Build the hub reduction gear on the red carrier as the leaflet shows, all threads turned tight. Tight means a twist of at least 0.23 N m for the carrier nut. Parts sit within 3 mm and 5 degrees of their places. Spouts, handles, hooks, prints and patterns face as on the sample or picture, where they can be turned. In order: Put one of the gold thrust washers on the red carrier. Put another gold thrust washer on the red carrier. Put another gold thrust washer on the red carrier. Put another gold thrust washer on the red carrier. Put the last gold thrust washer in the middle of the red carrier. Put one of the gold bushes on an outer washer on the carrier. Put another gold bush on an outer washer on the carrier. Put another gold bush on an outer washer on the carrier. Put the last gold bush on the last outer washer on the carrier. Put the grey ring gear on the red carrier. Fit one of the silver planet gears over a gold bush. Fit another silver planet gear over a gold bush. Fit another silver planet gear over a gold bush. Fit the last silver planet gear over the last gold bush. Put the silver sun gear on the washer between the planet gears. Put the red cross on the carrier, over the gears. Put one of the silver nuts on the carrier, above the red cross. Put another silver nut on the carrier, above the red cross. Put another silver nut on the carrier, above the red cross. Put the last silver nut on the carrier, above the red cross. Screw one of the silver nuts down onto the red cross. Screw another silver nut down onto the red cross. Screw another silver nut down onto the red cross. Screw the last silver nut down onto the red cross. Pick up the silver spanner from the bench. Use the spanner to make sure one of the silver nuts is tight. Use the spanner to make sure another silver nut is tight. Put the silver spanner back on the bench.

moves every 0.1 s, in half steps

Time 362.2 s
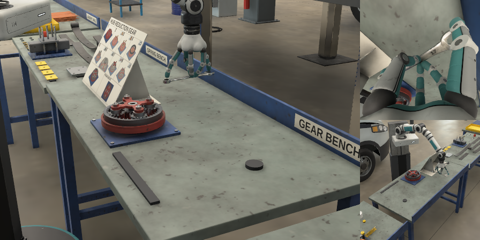C521 R508616673500600501547500412007t500490645i590471645m506511646r494510646l411471645e430493645

R504524557499496498500
R503532551500496500500
R503540544502496499500
R502548533502496499500
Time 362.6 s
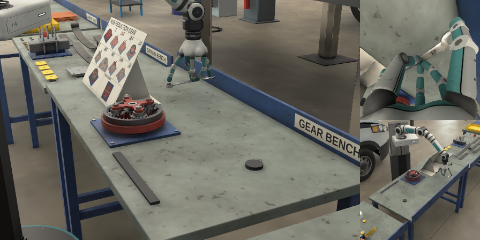C521 R510625686500600500550500413007t500490645i590471645m506511646r494510646l411471645e431505650

R500550521
R499540510
R499524503
R497518499
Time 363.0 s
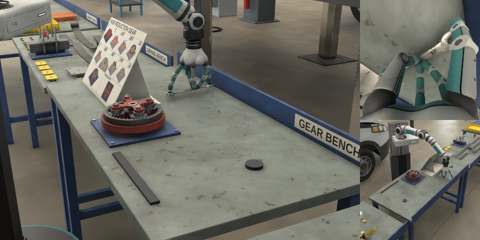C521 R510633688500600500551500414007t500490645i590471645m506511646r494510646l411471645e431515652

R496516497
R497514499
R499510498
R499506498
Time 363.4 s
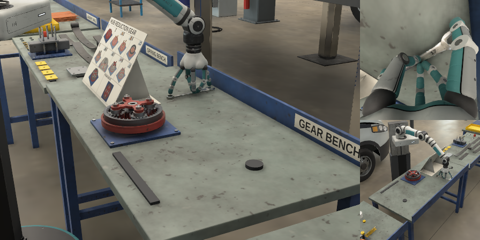C521 R510637688500600500551500414007t500490645i590471645m506511646r494510646l411471645e431518652

R498502496
R496500497
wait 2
R497500499t500516488i502500499m492485489r509486489l498499499
Rt500506494i511497494m498494494r503494494l489496494
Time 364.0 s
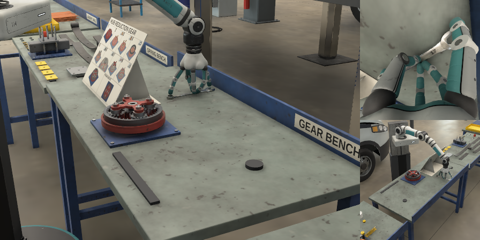C521 R510637688501600500551500414007t500490645i590471645m506511646r494510646l410471645e431519652

Rt500493500i516495490m505504499r496504499l482494488
Rt500489502i516494489m507507501r493508501l483494488
Rt500488503i513495490m507508502l488496491
Ri509497492m504505502l493498494
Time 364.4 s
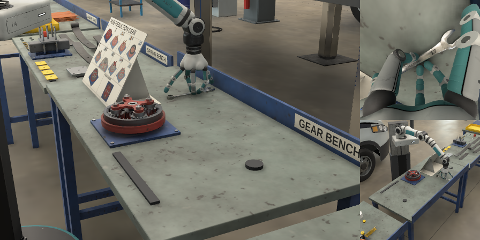C521 R510638688500600500551500414023t500480646i607465634m511516646r489516646l393465633e431519652

Rt500498500i506498495l495499496
hold
R496490497l498499498
R496476497
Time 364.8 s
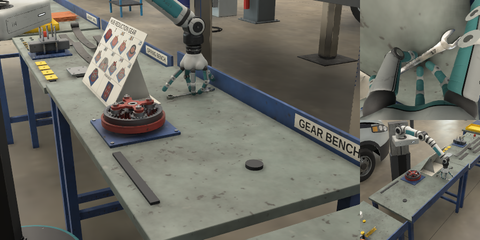C521 R510637688501600501551500414028t500478646i613463629m513518647r487518647l388464629e431519652

R498452496
R499422498
R497402499
R496392497
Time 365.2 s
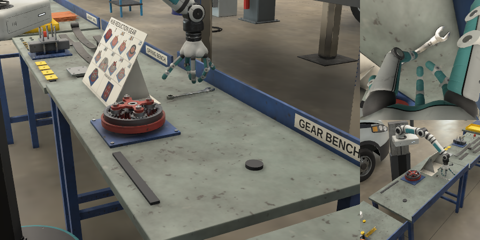C521 R510623688501600501551500414028t500478646i613463629m513518647r487518647l388463629e430505652

R496398497
R496412497
R496436497
R497458499
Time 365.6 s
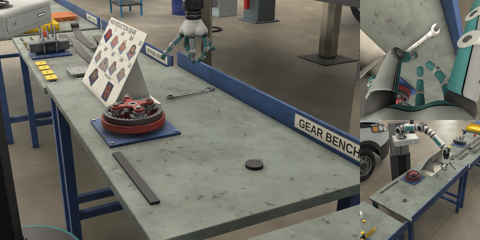C521 R510604688501600501551500414028t500478646i613463629m513518647r487518647l388463629e427492650

R497476499
hold
hold
hold
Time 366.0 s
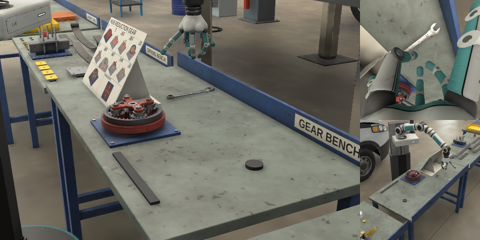C521 R510602688501600501551500414028t500478646i613463629m513518647r487518647l388463629e427491650

hold
hold
hold
hold
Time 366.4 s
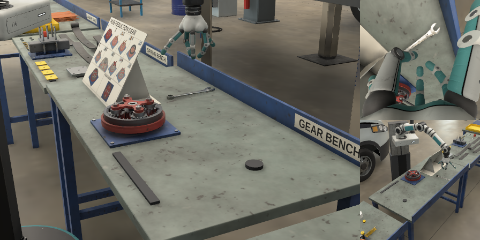C521 R510602688501600501551500414028t500478646i613463629m513518647r487518647l388463629e427491650

hold
hold
hold
hold
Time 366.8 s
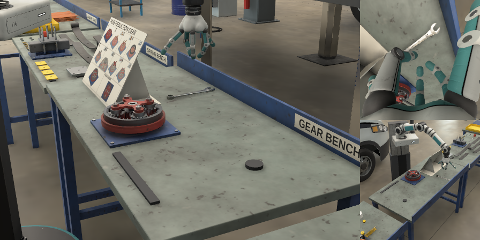C521 R510602688501600501551500414028t500478646i613463629m513518647r487518647l388463629e427491650

done
